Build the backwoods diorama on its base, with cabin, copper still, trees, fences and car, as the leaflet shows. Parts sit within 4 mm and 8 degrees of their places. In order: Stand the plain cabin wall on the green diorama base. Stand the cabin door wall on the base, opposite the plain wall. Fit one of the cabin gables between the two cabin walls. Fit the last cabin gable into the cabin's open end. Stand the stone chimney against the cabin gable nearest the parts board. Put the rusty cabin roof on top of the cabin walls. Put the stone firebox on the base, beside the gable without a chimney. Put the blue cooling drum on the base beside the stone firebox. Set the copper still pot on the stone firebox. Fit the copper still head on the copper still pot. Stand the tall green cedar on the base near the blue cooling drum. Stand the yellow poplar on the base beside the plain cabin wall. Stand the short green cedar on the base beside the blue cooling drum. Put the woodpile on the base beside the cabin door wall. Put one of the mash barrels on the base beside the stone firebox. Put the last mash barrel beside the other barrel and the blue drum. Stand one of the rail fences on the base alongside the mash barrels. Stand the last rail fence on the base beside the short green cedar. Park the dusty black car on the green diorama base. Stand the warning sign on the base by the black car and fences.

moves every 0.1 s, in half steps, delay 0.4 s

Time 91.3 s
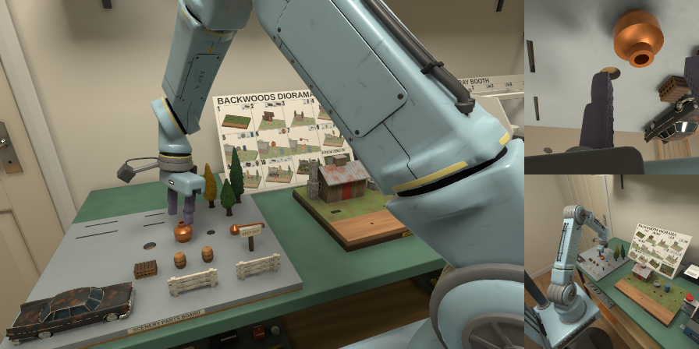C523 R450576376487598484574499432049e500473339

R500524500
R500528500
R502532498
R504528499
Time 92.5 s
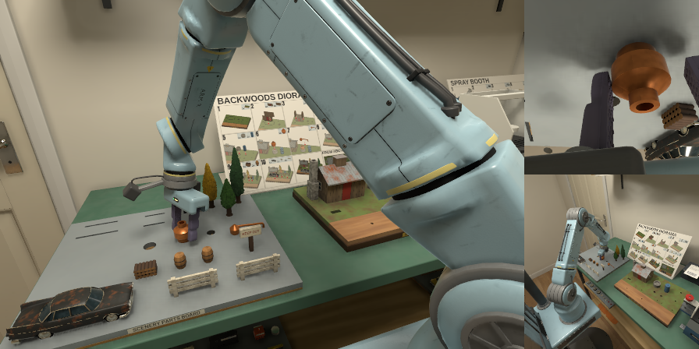C523 R451585376486598484574499432049e498477342

R500500500500500500496
hold
hold
R502484500
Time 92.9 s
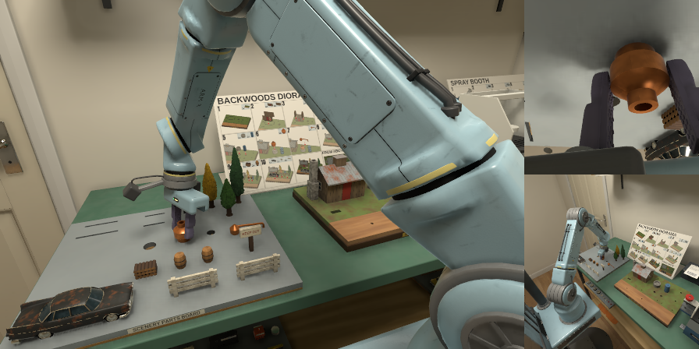C523 R451585376486598484574499432037e498477342

R507466504
R526452511
R549444522
R570442528
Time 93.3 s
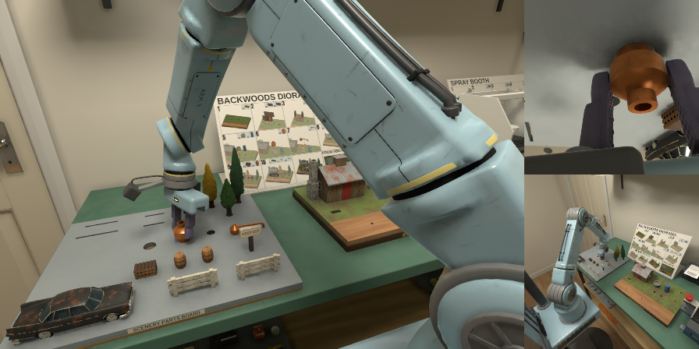C523 R451585376486598484574499432037e498477342

R581444533
R584448537500498500500
R586452538
R590458538
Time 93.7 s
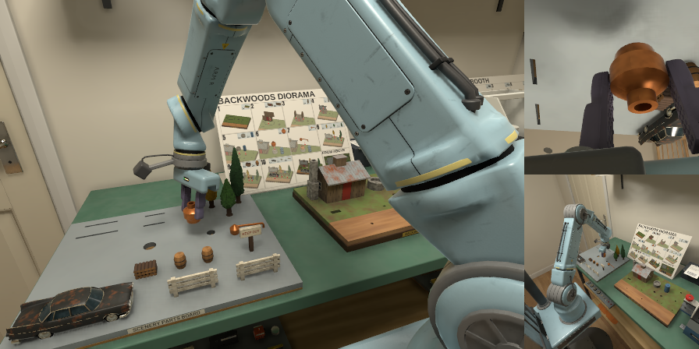C523 R458574379486598484574500432037e504472340

R594462539
R592468539
R594470541
R596472542
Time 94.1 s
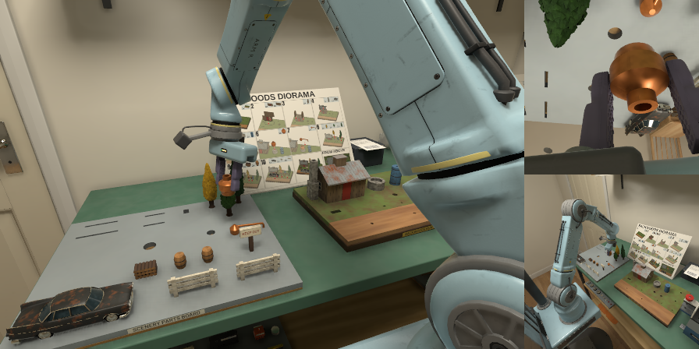C523 R477563387486598484574500433037e516465339

R594472539500498500500
R594472539
R594474541
R594482541
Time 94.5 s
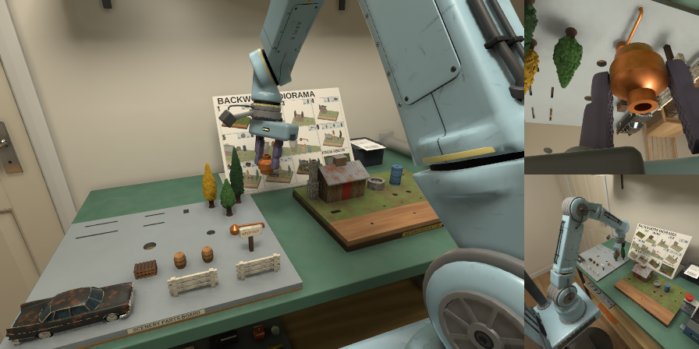C523 R498555396486598484574500433037e527461339

R598490542
R600496542
R598500540
R600502540500498498500
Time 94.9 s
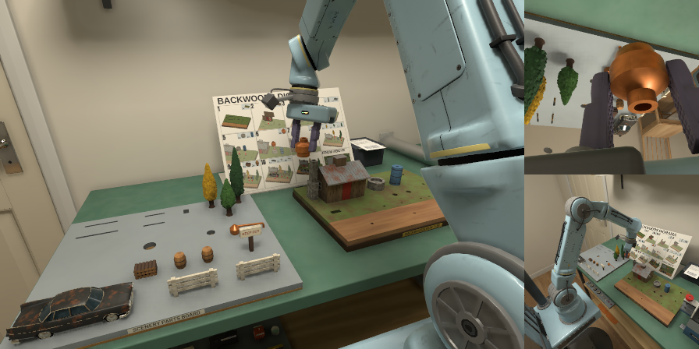C523 R519549405486598484575500434037e536460342

R598506542
R594518541
R590536538
R573558531
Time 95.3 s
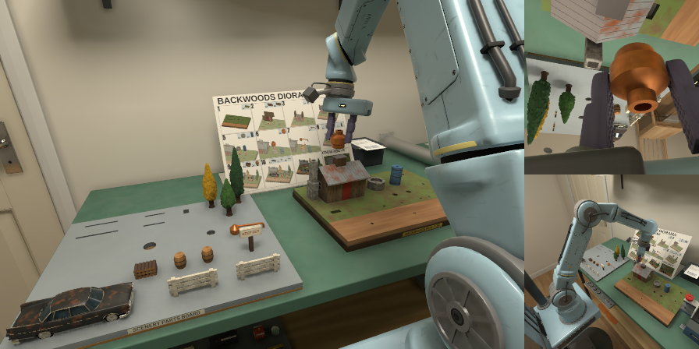C523 R541549414486598484575500434037e544463348

R555574523
R538582516
R528582512
R515562507
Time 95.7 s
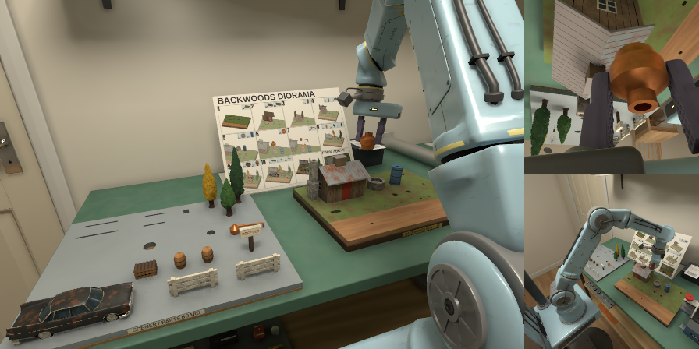C523 R561554423486598484576500435037e552470357

R509542504
R504518501
R500506500
hold
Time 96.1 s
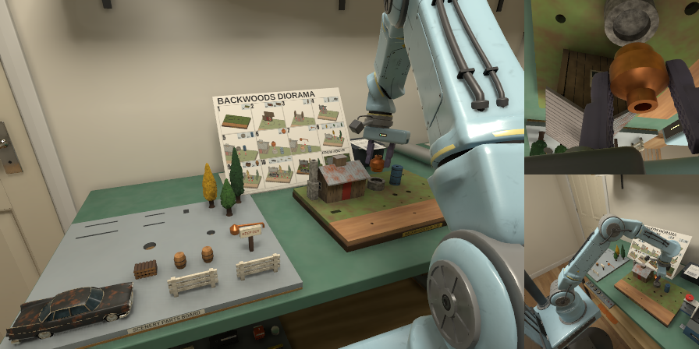C523 R569572427486598484576500435037e557479366

hold
R498504500
R498508500
R498510500
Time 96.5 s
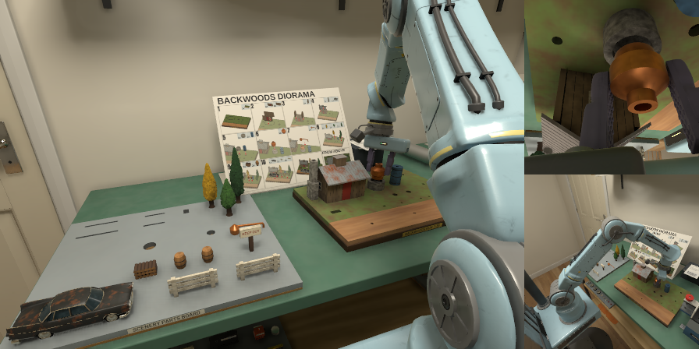C523 R570576427486598484576500434037e558482369

R500506500
R500504500
R500504500
R500506500
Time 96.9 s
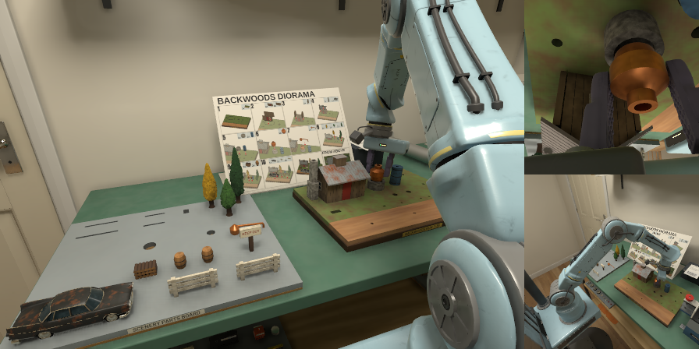C523 R569577427487598484576500435037e558482369

R500506500
R500506500
R500506500
R500504500
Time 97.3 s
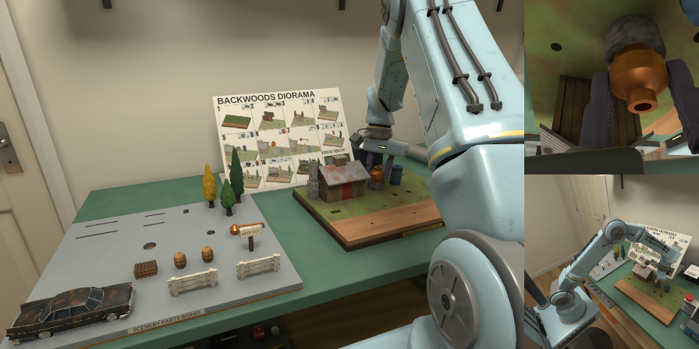C523 R569578427487598484576500435037e558483369

R500502500
hold
hold
R500502500500498500510
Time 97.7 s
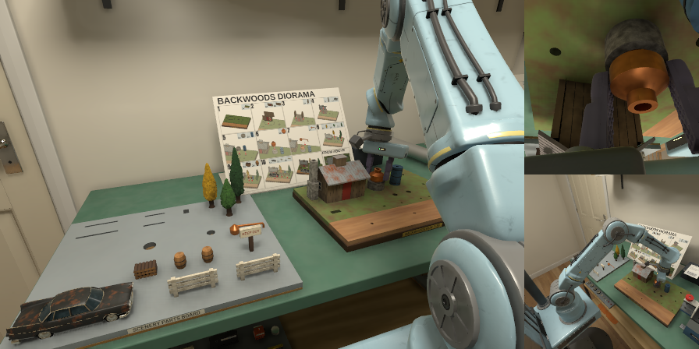C523 R569579427486598484576500434037e558483370

R500502500500498500508
hold
hold
hold
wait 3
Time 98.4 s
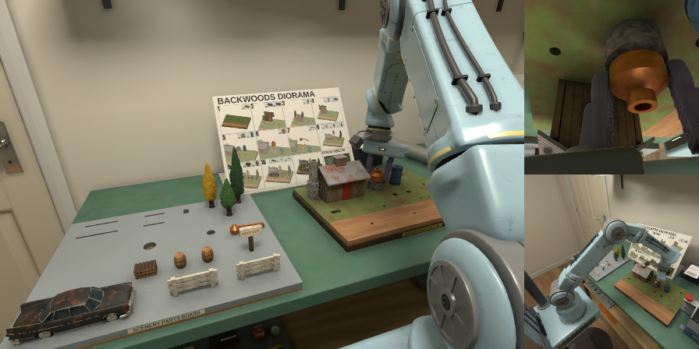C523 R569579427487598484576500435037e558483370

hold
R498496502
R497486504
R498472502
R496452499
R493430496
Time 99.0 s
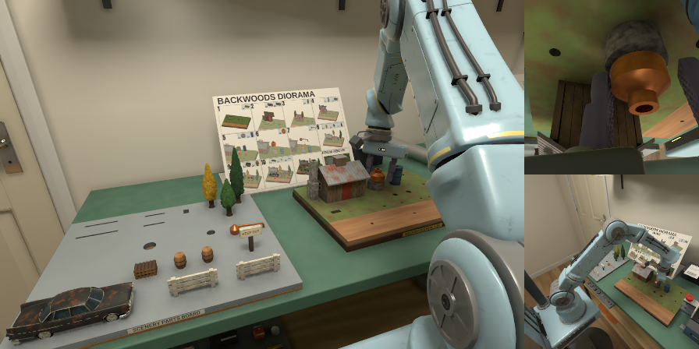C523 R569580427487598484576500435045e558483370

R480420488500502500488
R461420480500504500500
R441432470500504500500
R426448463500504498500
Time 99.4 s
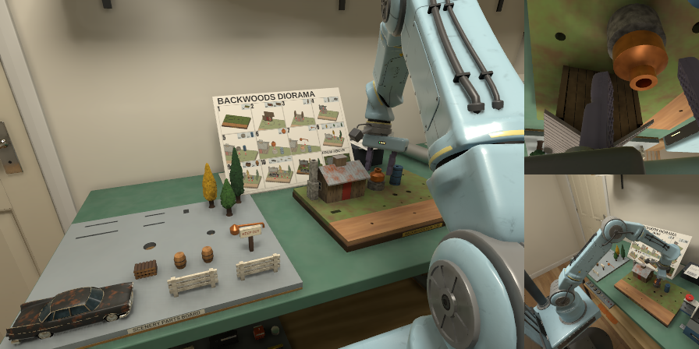C523 R569573427487598484576500435045e557481368

R417466457500506498500
R413484456502506500500
R411494454502506500500
R409498453500506498500
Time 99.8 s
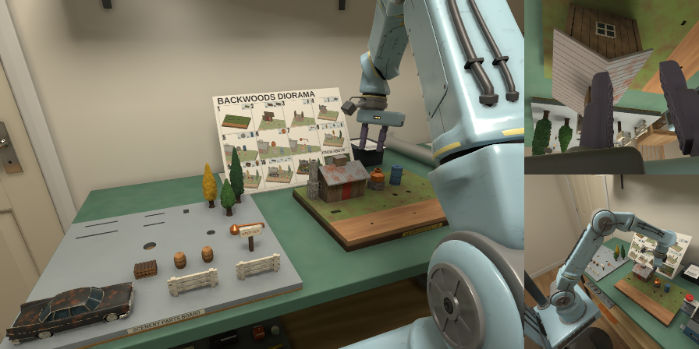C523 R560556423486598485575500433033e553471358

R407502453500506498500
R411508454500506498500
R415516456
R414530458502504500500
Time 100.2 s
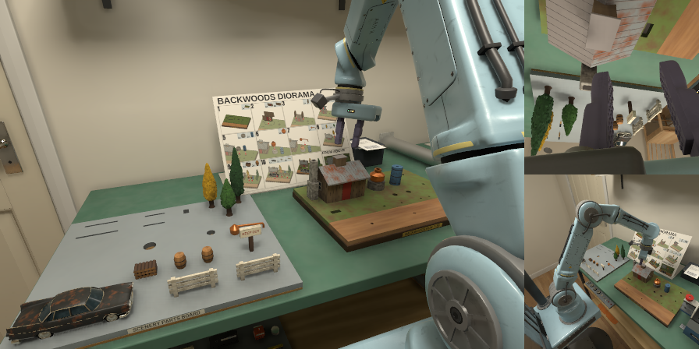C523 R541552413487598487572500430033e544463348

R415538456502506500500
R419540457500506498500
R418542459500506498500
R416542459
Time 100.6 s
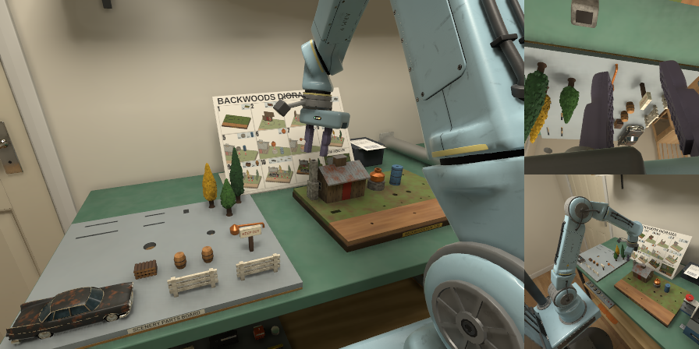C523 R522553403488598488569499427033e536460340

R419542457502504500500
R419546457502506498500
R424548460500506498500
R435548467500504500500
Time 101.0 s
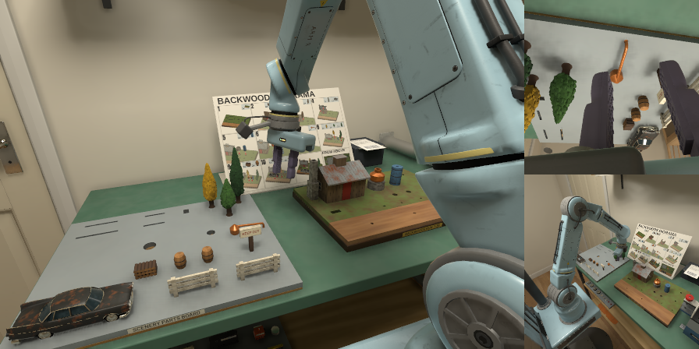C523 R503563393488599489565499424033e527460338

R452546474500502500500
R473538484
R487524493
R498510500
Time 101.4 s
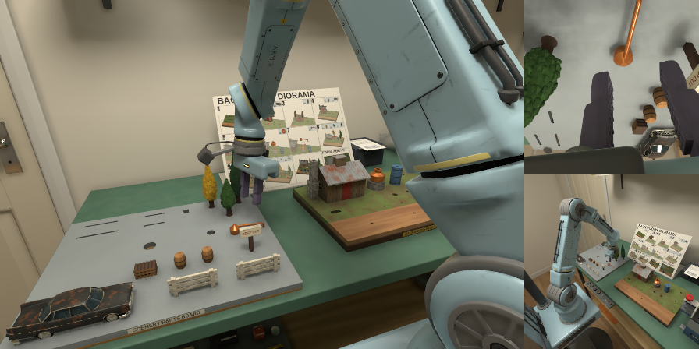C523 R486572384489599491562499421033e517464337

hold
hold
hold
R500508500
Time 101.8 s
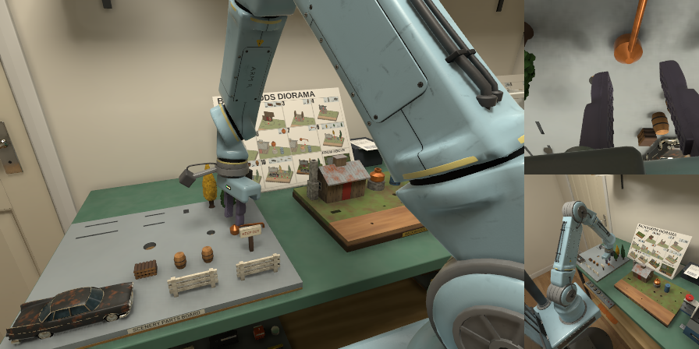C523 R478581380489599491561499421033e510467339

R502516500
R502526498
R503530496
R503524496
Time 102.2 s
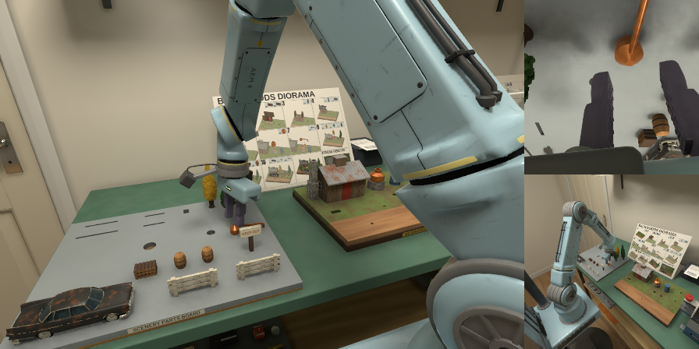C523 R478581380489599491561499421033e511468340

R500512498
hold
hold
R502500500500502500486
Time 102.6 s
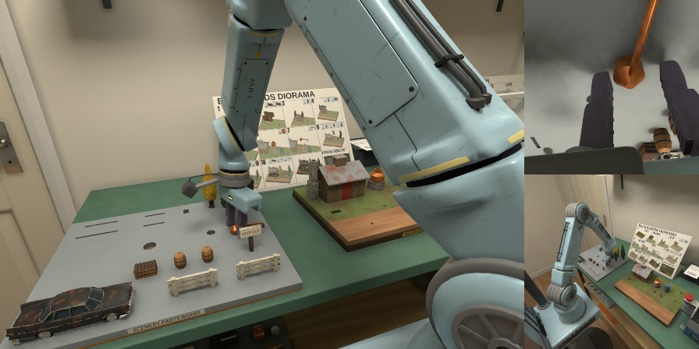C523 R479587380489599491561499421033e509470342

hold
hold
hold
R500498500500498500495
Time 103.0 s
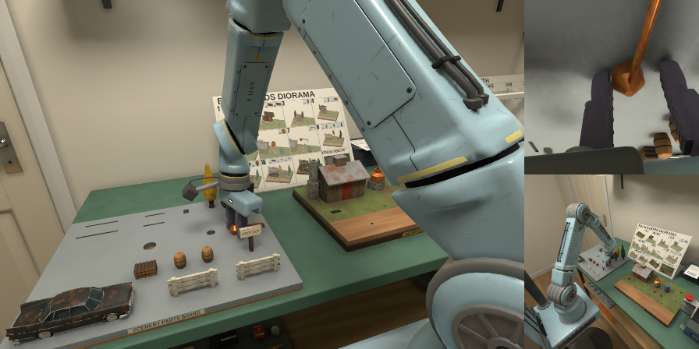C523 R479588380489599491561499421033e509471343

hold
hold
hold
R500484500
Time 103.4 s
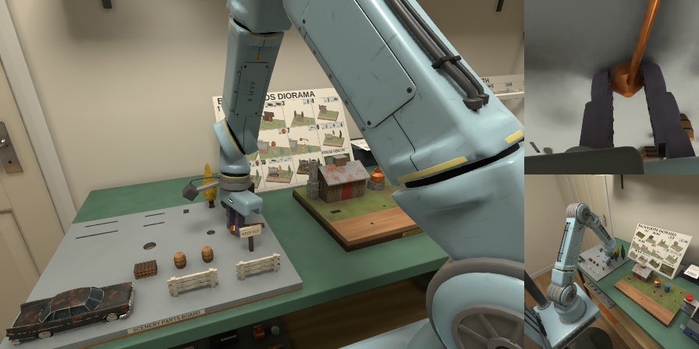C523 R479588380489599491561499420021e509471343

R504466503
R518448510
R537438520
R561434531
R578440538
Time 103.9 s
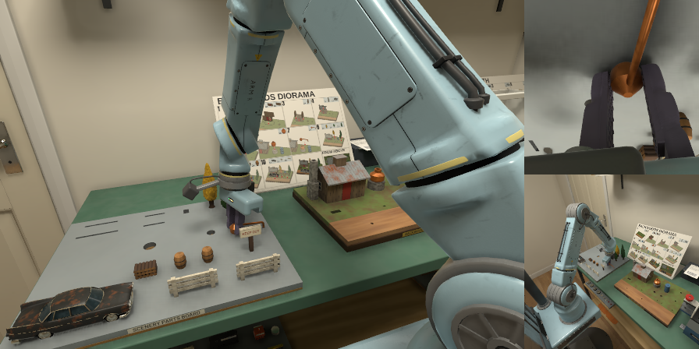C523 R479586380489599491561499421021e509470342

R585448544
R587450544500498500500
R587452542
R589452544
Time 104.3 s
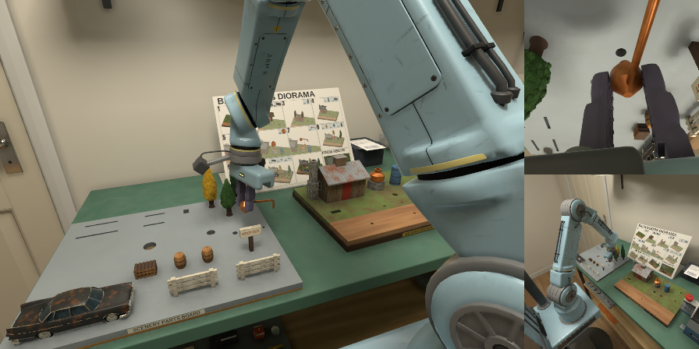C523 R487573384489599491561499421021e517463338

R589452544
R587456544
R591462545500498500500
R597472548
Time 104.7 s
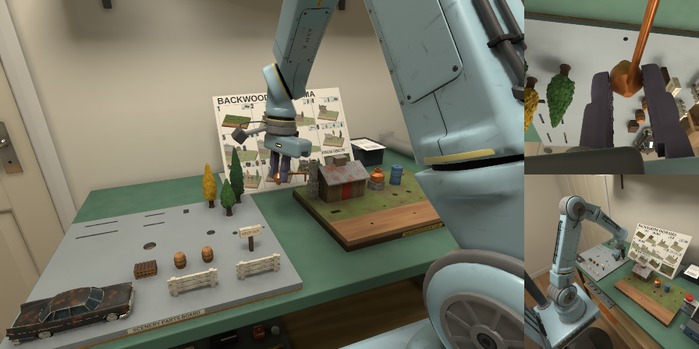C523 R506562393489599491562500422021e528459337

R596482550
R596490550
R597500548502498498500
R595512545
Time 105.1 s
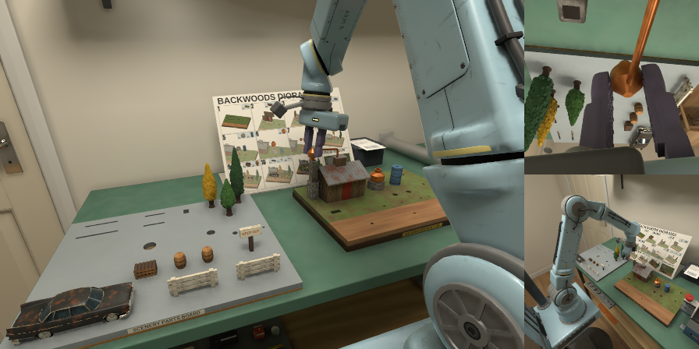C523 R526552403488599491563500422021e537459339

R593530547
R587548544500500500500
R572558537
R558562528
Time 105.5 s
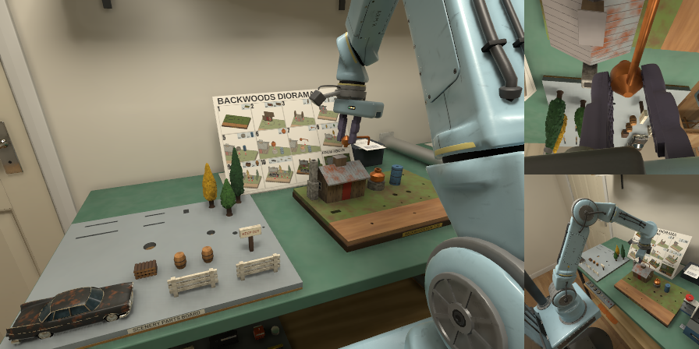C523 R547550414489599491563500423021e544462346

R537554520
R518540510500498500500
R505520503
hold
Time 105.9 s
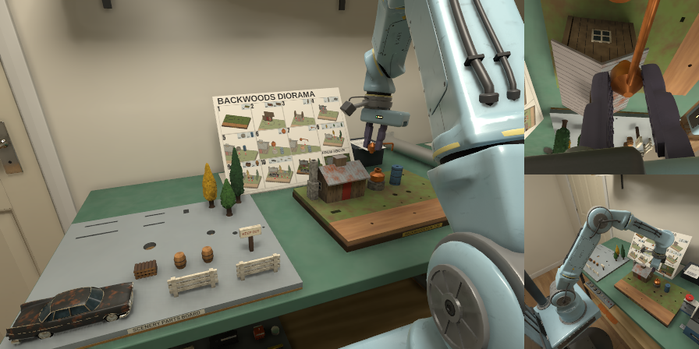C523 R566559423489599491564500423021e553471358

hold
hold
R500506500
R500512498
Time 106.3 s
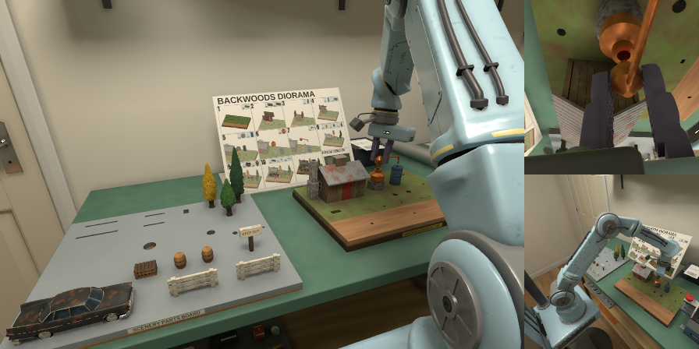C523 R571568426489599491564500423021e556476363

R500512500
R498506500
R498504500
R500504500
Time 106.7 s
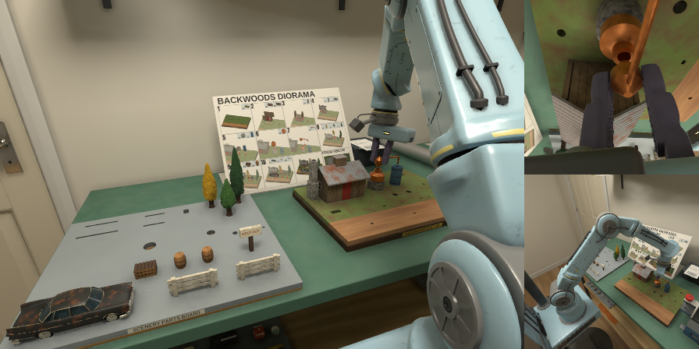C523 R571568426489599491564500423021e556476364

R500506500
R500506500
R500506500
R500506500
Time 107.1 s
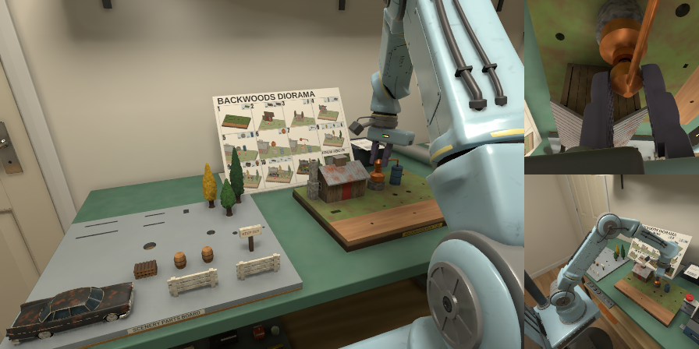C523 R571570426489599491564500423021e556477364

hold
hold
R500500500500500500510
R500500500500500500508
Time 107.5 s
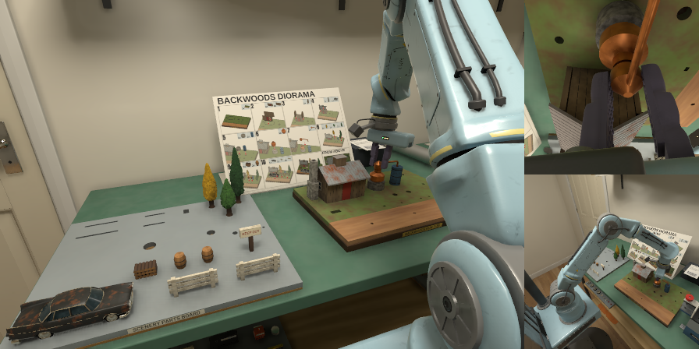C523 R571571426489599491564500423021e556477365

hold
hold
hold
R500498502
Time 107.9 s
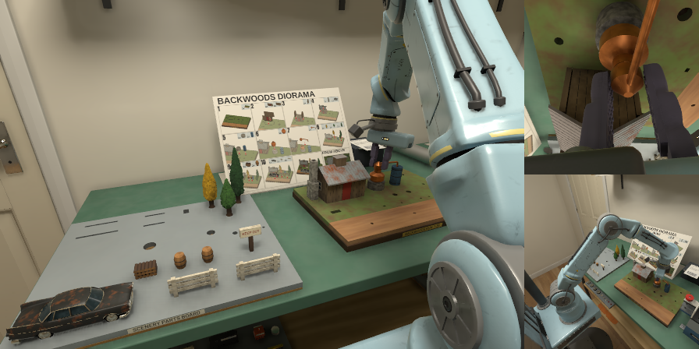C523 R571572426489599491564500423026e556477365

R497492504
R498480502
R496464499500500500513
R486450497500504500500
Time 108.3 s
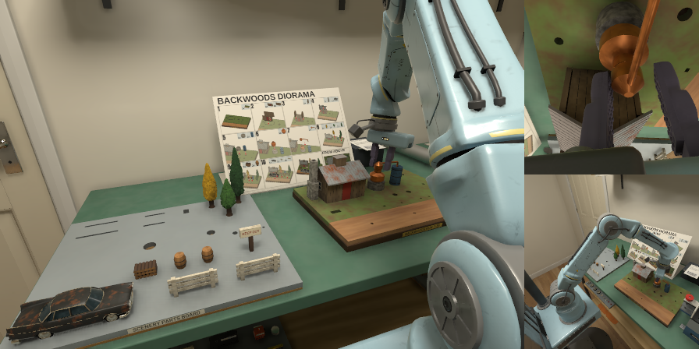C523 R571571426489599491564500423029e556477365

R468442498500506500500
R440444494500510500500
R418452492498516502500
R406462491497520504500
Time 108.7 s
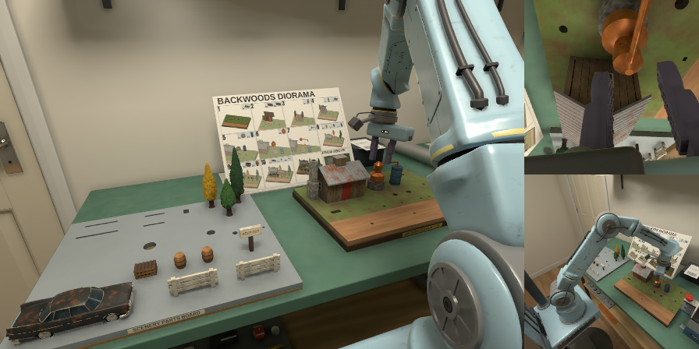C523 R570566426489599491564500423035e555476363

R402472491499520504500
R398480490499522504500
R398484490497522504500
R400486490497520504500
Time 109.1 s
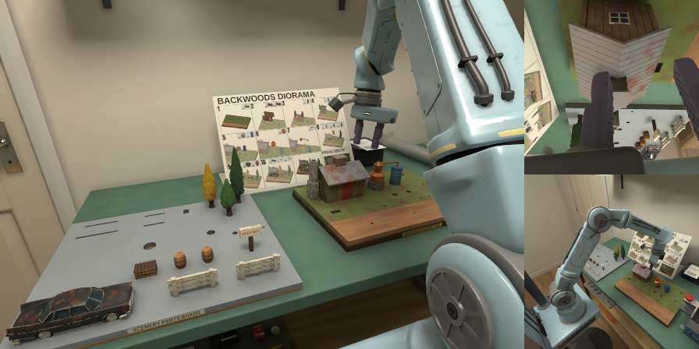C523 R556554425487599491556500417042e549470357

R398486492499520504500
R396486489499522504500
R396488489499522504500
R396486491499520504500
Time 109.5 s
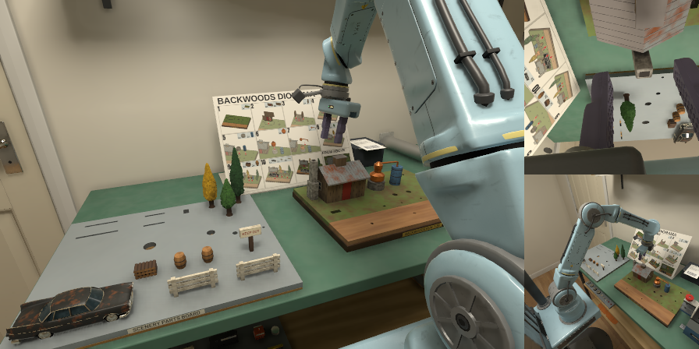C523 R534550423484598492542500409042e539467352

R400486492499520504500
R400490490499520504500
R398492490499520504500
R410500492499520504500
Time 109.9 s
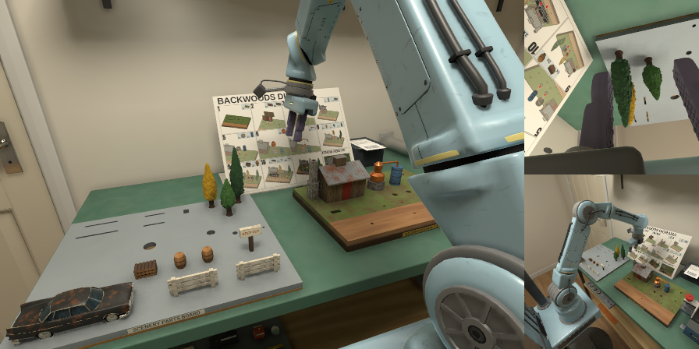C523 R511547420480598495526500403042e530466348

R426510493499516504500
R448518494500510502500
R474522497
R492514500
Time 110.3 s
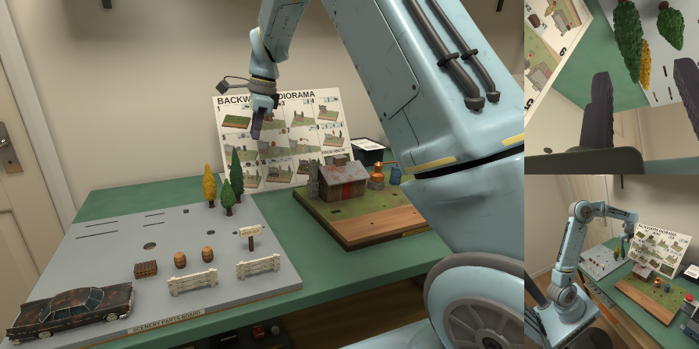C523 R489545418477597497511499401042e520467345

hold
R500500500
hold
R500502500
